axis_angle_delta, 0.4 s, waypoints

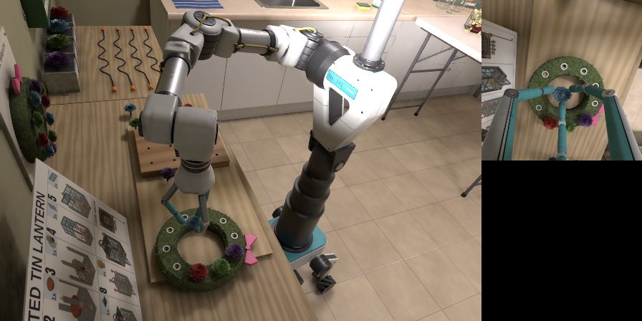R 571 101 103, -1 -1 -100, -87 49 1, 33, tips 0 -23 199, 21 12 199, -19 12 198. Camera 790 522 772, -45 -57 -68, -85 50 14

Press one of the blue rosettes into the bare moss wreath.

position: 6.0 6.0 -0.4; rotation: -0.01 -0.10 -1.00 6.8; gripper: 1.8; thumb: 0.0 1.1 -0.3; index: -1.4 -1.1 -0.6; middle: 1.2 -0.8 -0.4
